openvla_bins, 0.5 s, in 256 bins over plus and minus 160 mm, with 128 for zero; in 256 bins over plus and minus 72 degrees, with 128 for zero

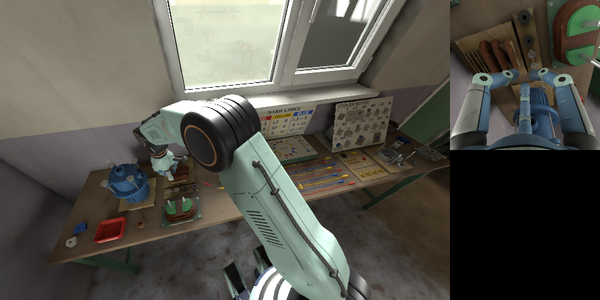R -251 110 686, -1 65 76, -53 64 -56, 20, tips 0 -20 145, 14 9 144, -15 9 145. Base. Head -26 46. Camera 1427, 0 -70 -72

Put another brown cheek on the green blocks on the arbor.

123 97 189 133 84 77 53 128 125 130 133 131 130 123 131 130 128 128 128 128 128
